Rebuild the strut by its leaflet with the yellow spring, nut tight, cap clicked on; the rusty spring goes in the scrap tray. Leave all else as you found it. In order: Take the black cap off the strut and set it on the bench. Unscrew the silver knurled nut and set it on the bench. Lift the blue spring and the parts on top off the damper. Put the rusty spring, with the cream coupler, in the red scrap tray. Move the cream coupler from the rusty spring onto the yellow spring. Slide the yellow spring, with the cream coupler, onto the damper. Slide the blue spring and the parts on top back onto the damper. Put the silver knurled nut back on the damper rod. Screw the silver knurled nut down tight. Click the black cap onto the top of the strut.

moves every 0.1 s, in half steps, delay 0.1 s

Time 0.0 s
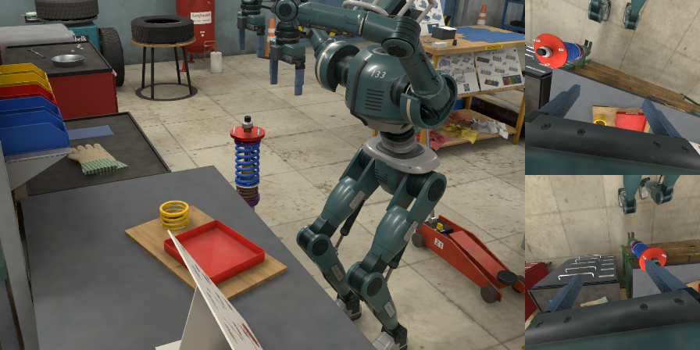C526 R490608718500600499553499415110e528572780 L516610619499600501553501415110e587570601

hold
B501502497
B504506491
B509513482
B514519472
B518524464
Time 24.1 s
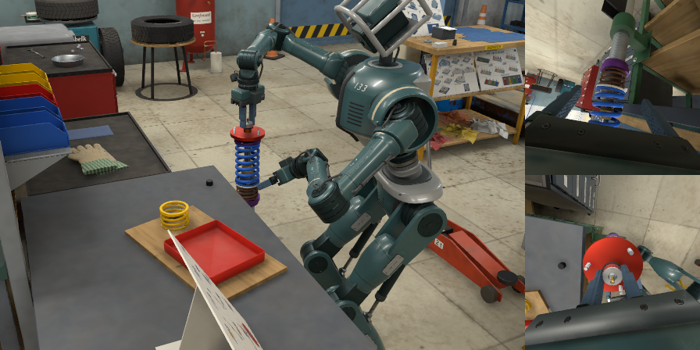C526 R488658672499600500568501573030e512599743 L506701655438559552435500424105e542663552

hold
R503500500502480499500
R502500499502452499500
R502500499502422499500e497504497
R502500499502400499500
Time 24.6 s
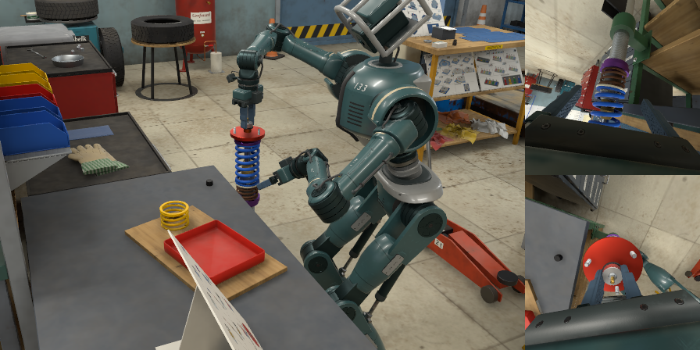C526 R488658672499600499541501591030e512600744 L506701656438559552435500424105e542663552

R502500499503392497500
R503500500503390497500
R503500500503390500500
R503500500503392500500e497506500
R503500500503392500500
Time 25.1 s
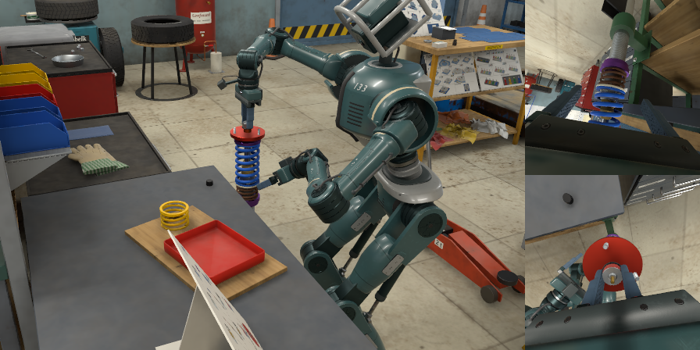C526 R488658672500600499451501587030e511604744 L506701655438559552435500424105e542663552

R503500500503390500500
R503500500503390500500
R501500502503390500500
R501500502503390500500e497504497
R501500502504392502500
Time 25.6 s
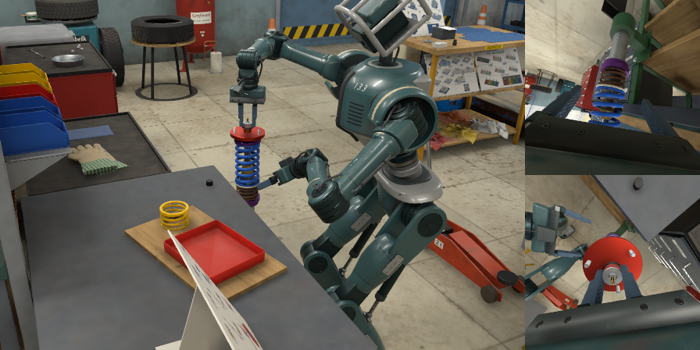C526 R489658672501600499400501502030e510607744 L506701655438559552435500424105e542663552

R500500500504392502500
R500500500503390500500
R500500500503390500500
R500500500503390500500e499502498
R500500500503390500500
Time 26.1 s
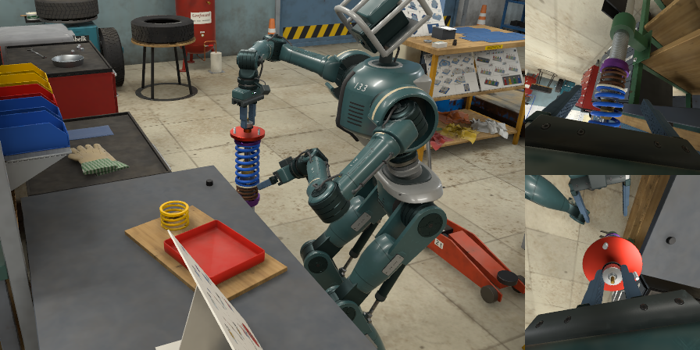C526 R489658672500600500448500414030e509610744 L506701656438559552435500424105e542663552

R500500500503392500500
R500500500503392500500
R499500498503390500500
R499500498503400500500
R499500498503418500500
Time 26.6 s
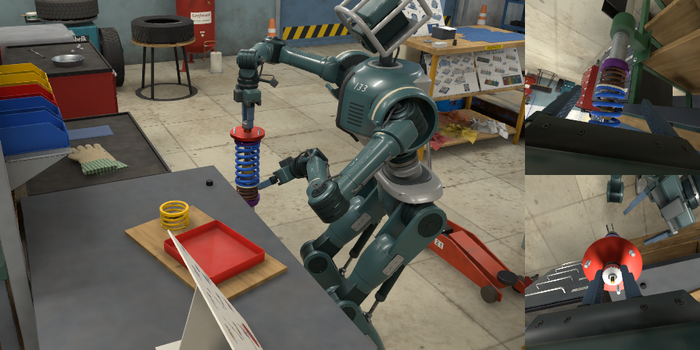C526 R489658672500600499547499412030e509612744 L506701656438559552435500424105e542663552

R499500498503446500500e499498498
R499500498501476502500
hold
hold
R500500497501502502510
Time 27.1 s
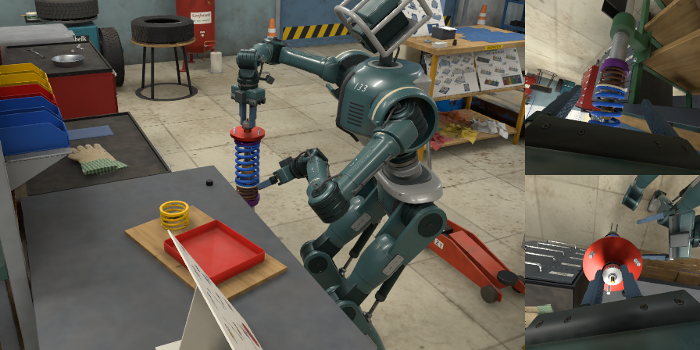C526 R489658672501600499573499432030e509613744 L506701656438559552435500424105e542663552

R500500497501502502509
hold
hold
R498500501500506500500
R498500501500530500500
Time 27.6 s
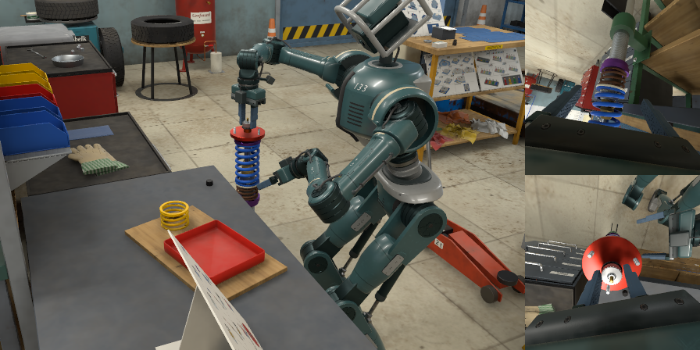C526 R489658672500600500573500431039e509613743 L506701655438559552435500424105e542663552

R497500500500558500500
R497500500500584500500
R500500500500600500500e502488499
R500498500498608501500
R500500500498608501500
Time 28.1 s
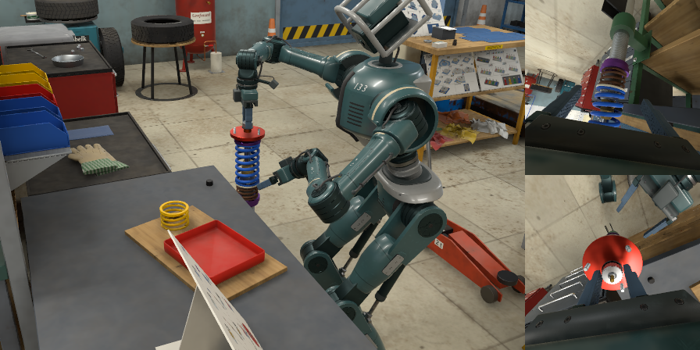C526 R488658672500600500510500401039e509611743 L506701655438559552435500424105e542663552

R500500500498608501500
R500500500500610500500e503486500
R501500502500610500500
R500500500498608501500
R500500500498608501500
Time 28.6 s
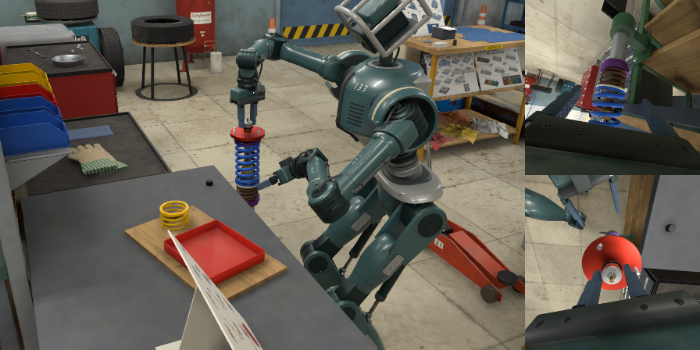C526 R488658672500600500419500441039e509608743 L506701655438559552435500424105e542664552

R500500500498610501500e503488500
R500500500498610501500
R500500500498608501500
R500500500498608501500e503486497
R500500500500610500500
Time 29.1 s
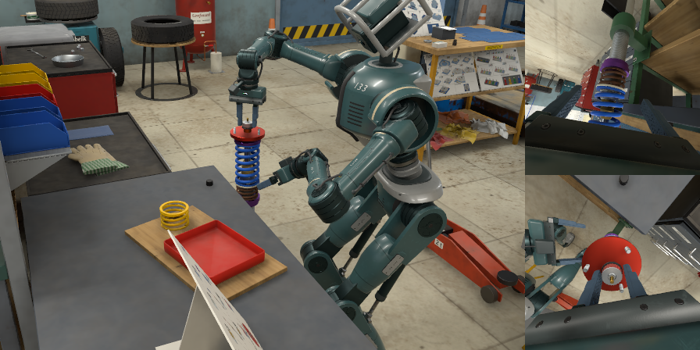C526 R488658672500600500408500540039e510606744 L506701655438559552435500424105e542663552

R500500500500610500500
R500500500498608501500e504486499
R500500500498608501500
R500500500498608501500
R500500500498610501500e504484499
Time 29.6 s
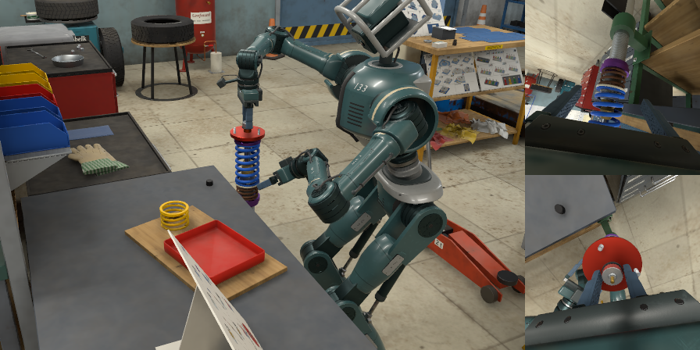C526 R488658672500600500488500599039e511602743 L506701655438559552435500424105e542664552

R500500500500610500500
R500498500500608500500
R500500500498608501500
R500500500498610501500e506484498
R500500500500606500500
